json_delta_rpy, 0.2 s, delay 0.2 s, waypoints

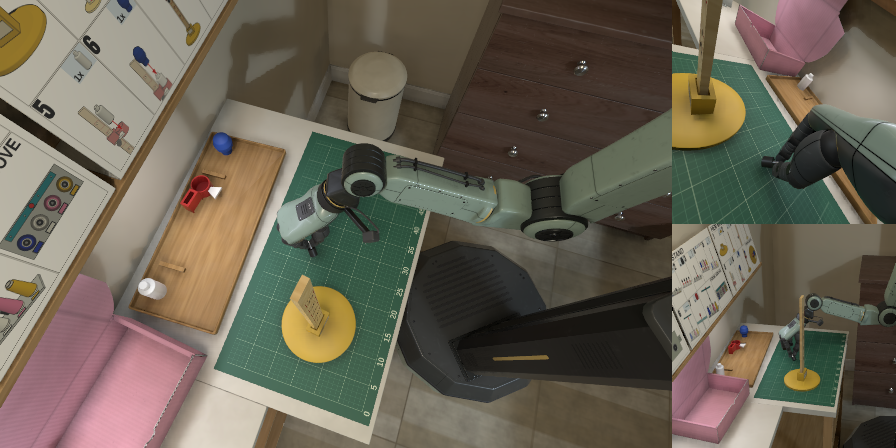R 268 493 36, -1 -1 -100, 11 99 -2, 0, tips 20 43 149, 22 62 150, 8 54 76, -13 52 67. Base. Camera 10 513 810, 33 -11 -94, -35 -94 -1

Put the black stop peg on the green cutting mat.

{"arm": {"position": {"x": 9.9, "y": -1.1, "z": -10.5}, "rotation": {"roll": 0.1, "pitch": -0.5, "yaw": 0.1}, "thumb": {"thumb_x": 3.4, "thumb_y": 11.7, "thumb_z": -3.2}, "index": {"index_x": 0.1, "index_y": -2.5, "index_z": -1.1}, "middle": {"middle_x": 0.0, "middle_y": -0.8, "middle_z": 0.6}, "ring": {"ring_x": 0.1, "ring_y": -0.9, "ring_z": 0.6}}}
